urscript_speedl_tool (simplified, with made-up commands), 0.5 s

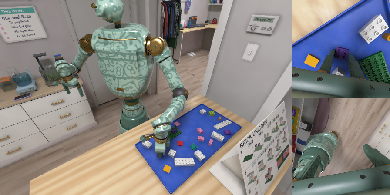R -538 538 796, 1 100 3, -95 0 32, 110. L 52 660 395, 0 100 0, 12 0 99, 35. Base. Camera 686, -2 60 80, 100 3 0

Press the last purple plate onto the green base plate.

right: speedl(in_tool([0.000, 0.000, 0.000, 0.00, 0.00, 0.00]), a=5)
right: rq_move(0)
left: speedl(in_tool([-0.002, 0.000, 0.001, 0.00, 0.00, 0.00]), a=5)
left: rq_move(254)
set_base([0.000, 0.000, 0.000])
